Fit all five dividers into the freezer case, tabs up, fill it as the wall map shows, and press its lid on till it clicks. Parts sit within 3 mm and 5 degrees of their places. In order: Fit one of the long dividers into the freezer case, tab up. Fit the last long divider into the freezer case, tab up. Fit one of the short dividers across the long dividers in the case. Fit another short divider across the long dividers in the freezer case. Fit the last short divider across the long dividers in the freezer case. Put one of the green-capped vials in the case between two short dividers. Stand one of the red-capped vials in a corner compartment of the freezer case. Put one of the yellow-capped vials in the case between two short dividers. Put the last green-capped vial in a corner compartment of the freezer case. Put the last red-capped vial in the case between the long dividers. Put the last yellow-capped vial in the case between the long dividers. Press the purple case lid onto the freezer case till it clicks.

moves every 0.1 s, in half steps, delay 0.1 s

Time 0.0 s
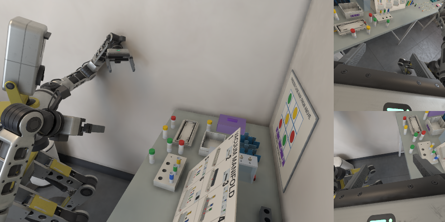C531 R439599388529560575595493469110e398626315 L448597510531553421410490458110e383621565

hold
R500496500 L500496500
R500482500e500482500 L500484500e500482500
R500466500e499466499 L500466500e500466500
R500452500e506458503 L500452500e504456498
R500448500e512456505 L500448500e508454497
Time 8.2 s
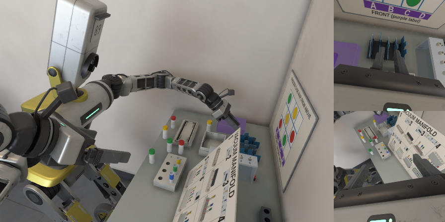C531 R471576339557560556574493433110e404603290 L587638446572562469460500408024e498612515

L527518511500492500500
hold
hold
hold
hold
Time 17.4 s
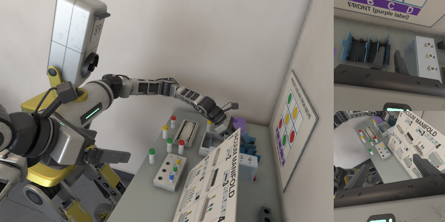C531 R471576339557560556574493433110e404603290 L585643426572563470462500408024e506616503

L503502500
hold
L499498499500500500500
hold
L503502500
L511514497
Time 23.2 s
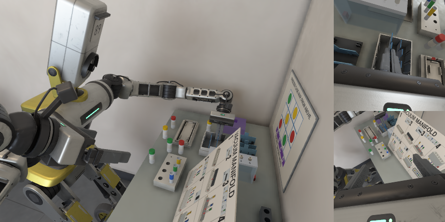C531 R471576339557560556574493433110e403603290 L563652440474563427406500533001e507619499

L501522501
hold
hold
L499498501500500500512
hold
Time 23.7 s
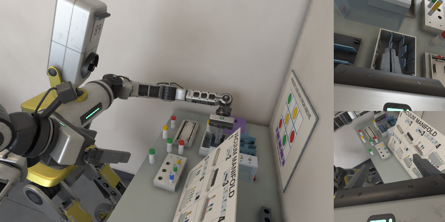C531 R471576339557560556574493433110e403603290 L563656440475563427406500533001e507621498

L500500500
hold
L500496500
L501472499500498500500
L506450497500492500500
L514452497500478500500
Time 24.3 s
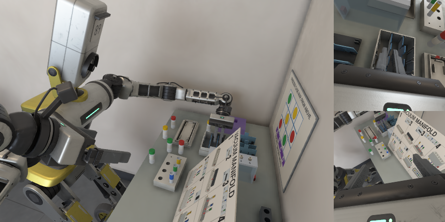C531 R471576339557560556574493433110e404603290 L563654440475563426405500532013e507620499

L521466498499466501503e485488538
L525482499499462501500
L527488497497460500500
L527494497497460500500
L527492497499460499500
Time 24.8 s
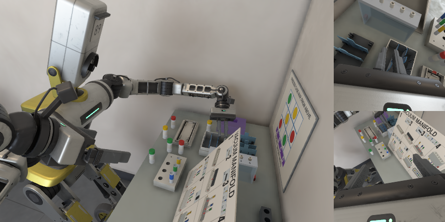C531 R471576339557560556574493433110e403603290 L568646439496562422400500505016e503618507

L527492497499460499500
L525492499497460500503
L526494502497462500500
L526492502499462499500
L526494502499460499500
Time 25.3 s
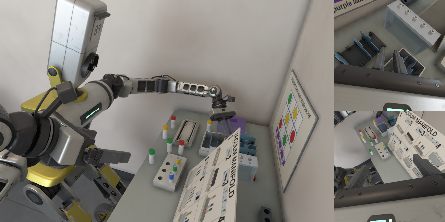C531 R471576339557560556574493433110e403603290 L575644439525561425405500468019e498617514

L526492502499460499500
L526492502499460499500
L527492503499460499503
L524494503499460499500
L524494503500460500500
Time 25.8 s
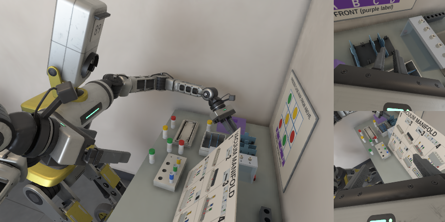C531 R471576339557560556574493433110e403603290 L582642439551559438423501437022e497614517

L524494503500460500500
L526492504499460499500
L522492506499460499500
L522492506499460499500
L517492505499468499500
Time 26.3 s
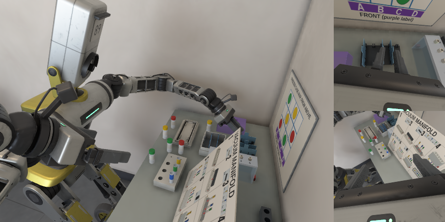C531 R471576339557560556574493433110e403603290 L588640440570559460450501413022e499614514

L513496504499476499500
L509498502
L504500501500496500500
hold
hold
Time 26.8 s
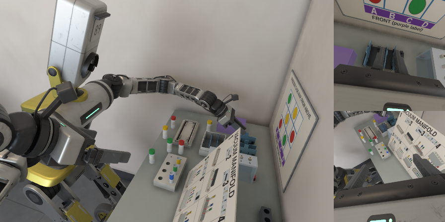C531 R471576339557560556574493433110e403603290 L591639441577558473466500406022e502616510

L510514495
L521530492
L528544490500498500500
L529546492e510514477
L521542492e508510483
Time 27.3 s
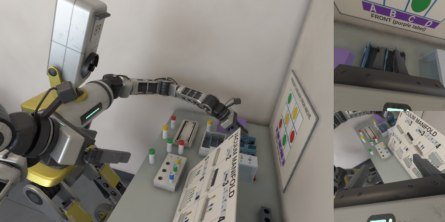C531 R471576339557560556574493433110e403603290 L595644440577558473467500406022e503618507

L513534495
L506520500
hold
hold
L499500499500500500478
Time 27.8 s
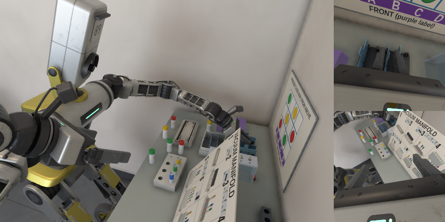C531 R471576339557560556574493433110e404603290 L599652439577557473467500406022e504620504

hold
hold
hold
hold
hold
L500472500
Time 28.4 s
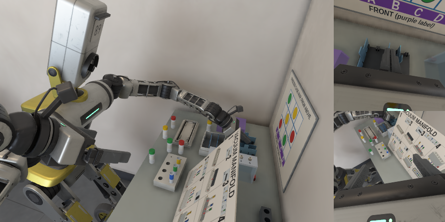C531 R471576339557560556574493433110e404603290 L598652438577557473467500406001e504620504

L497444500
L482418499
L457418499
L429436498
L404466496
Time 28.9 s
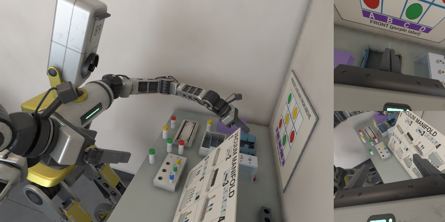C531 R471576339557560556574493433110e404603290 L592635438577557473467500406001e504615507

L392482494
L389486494e469486542
L389490494499502501500e471484538
L395496494e475490531
L426516495
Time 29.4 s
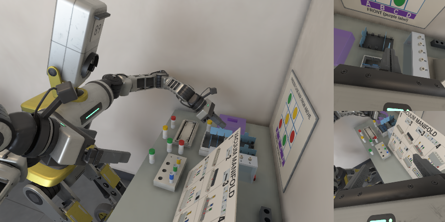C531 R471576339557560556574493433110e404603290 L564630437577557472466500406001e496611518

L460532496
L484528499
hold
L500502500
hold
L503502497
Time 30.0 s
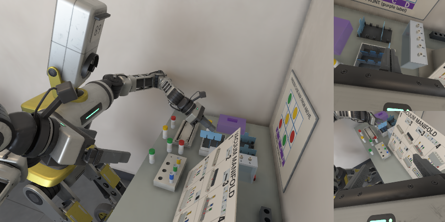C531 R471576339557560556574493433110e404603290 L556635437577557472466500406001e494612521

L514510494
L525518490
L521528492501500501500
L508534497
L501534499
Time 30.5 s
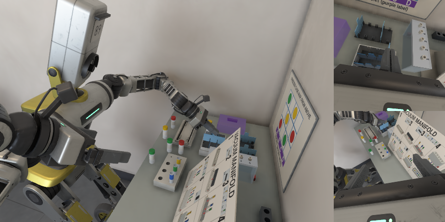C531 R471576339557560556574493433110e404603290 L560639435577558473466500406001e495614518

L500532500
L500536500
L499538501
L500538500
L500532500
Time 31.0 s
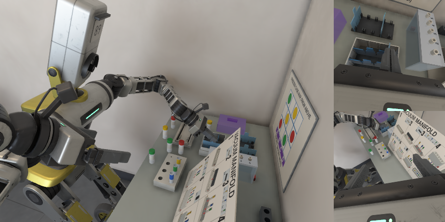C531 R471576339557560556574493433110e404603290 L559649435577558473466500406001e494618518

L500520500
hold
hold
hold
L500502500500498500512
hold
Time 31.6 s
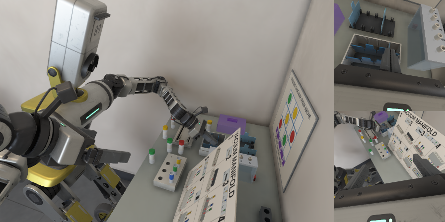C531 R471576339557560556574493433110e404603290 L559652435577558472466500406001e494619518

hold
hold
L503486500
L506460500e507480498
L528446499501500501504
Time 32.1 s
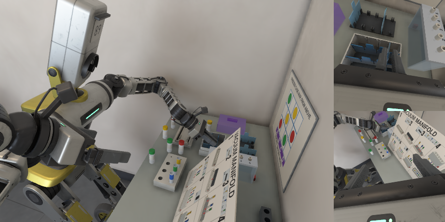C531 R471576339557560556574493433110e404603290 L560651435577558473467500406013e494619518

L565454500502500504500
L595470497502500507505
L606480496502500507500
L595486497503500506503
L575490498502500504500
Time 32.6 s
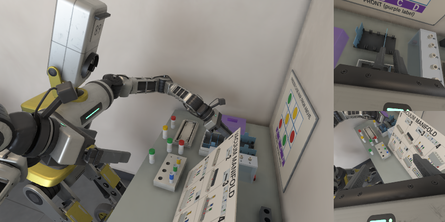C531 R471576339557560556574493433110e404603290 L578641434575561474467500406021e501616511

L548492498
hold
hold
hold
hold
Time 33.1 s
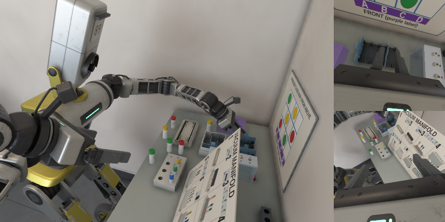C531 R471576339557560556574493433110e404603290 L588639434573563474467500406024e505615505

hold
L511514497
L524530492
L531542487e510508477
L529546489
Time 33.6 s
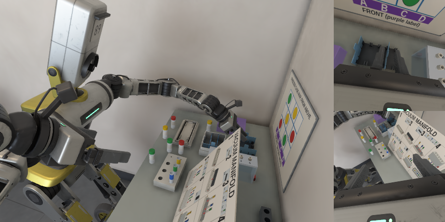C531 R471576339557560556574493433110e404603290 L592644433573563475467500405024e506616503

L521542492
L513536495
L504520498
hold
hold
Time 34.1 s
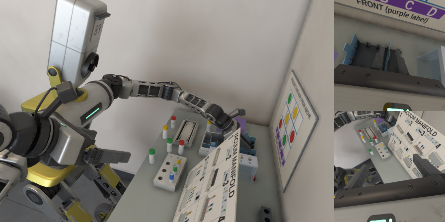C531 R471576339557560556574493433110e403603290 L596652431573563475467500406024e507619499

L500498500500500500476
hold
hold
hold
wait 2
L500478500
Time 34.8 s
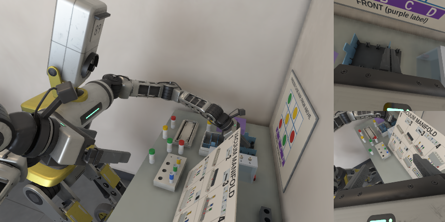C531 R471576339557560556574493433110e403603290 L596652431574563475467500406001e507619499

L499452501
L490426505
L475420510
L448434518
L425460526
